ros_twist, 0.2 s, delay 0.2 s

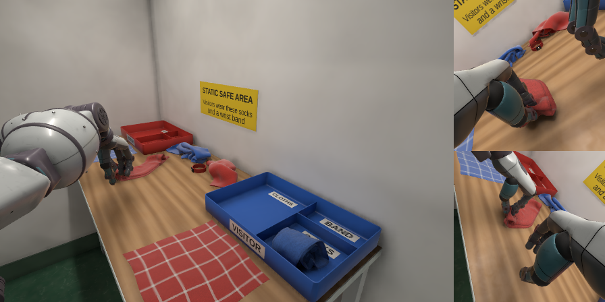R 511 -54 96, 0 0 -100, 70 71 1, 42, tips 21 26 153, 30 89 155, 6 89 155. L 553 130 46, 10 -2 -99, -99 9 -10, 2, tips 21 -41 154, 30 -62 155, 6 -64 153. Base. Camera 382 -884 477, 54 76 -36, 82 -57 1

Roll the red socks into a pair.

right_twist: {linear: {x: 0.000, y: 0.000, z: 0.000}, angular: {x: 0.00, y: 0.00, z: 0.00}}
right_gripper: {position: 0.042}
right_thumb: {thumb_x: 0.000, thumb_y: 0.000, thumb_z: 0.000}
right_index: {index_x: 0.000, index_y: 0.000, index_z: 0.000}
right_middle: {middle_x: 0.000, middle_y: 0.000, middle_z: 0.000}
left_twist: {linear: {x: 0.016, y: 0.002, z: 0.009}, angular: {x: 0.02, y: 0.21, z: 0.04}}
left_gripper: {position: 0.000}
left_thumb: {thumb_x: 0.000, thumb_y: 0.000, thumb_z: 0.000}
left_index: {index_x: 0.000, index_y: 0.000, index_z: 0.000}
left_middle: {middle_x: 0.000, middle_y: 0.000, middle_z: 0.000}
cmd_vel: {linear: {x: 0.000, y: 0.000}, angular: {z: 0.00}}
